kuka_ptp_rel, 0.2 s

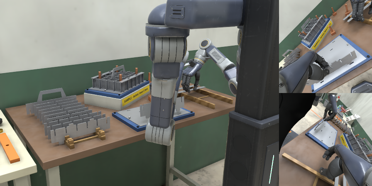R joints 43 41 -30 79 62 -115 -82, 457 -274 76, -1 0 -100, 1 100 0, 32, tips 15 23 125, 23 70 125, 6 70 125, -10 40 67, -22 39 60. L joints -32 13 -20 121 -22 -110 39, 342 4 91, -7 0 -100, -100 0 7, 0, tips 15 -42 124, 23 -53 126, 6 -54 125, -9 -40 61, -18 -34 62. Torso joints 611. Base. Camera -590 766 505, 79 -54 -30, -56 -83 0

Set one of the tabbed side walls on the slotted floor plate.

R: PTP_REL {A1 0.00, A2 -0.02, A3 0.00, A4 0.06, A5 -0.01, A6 -0.01, A7 0.03}
R: GRIP(32.3)
L: PTP_REL {A1 -0.51, A2 -0.92, A3 -0.49, A4 -1.54, A5 -0.35, A6 1.95, A7 1.58}
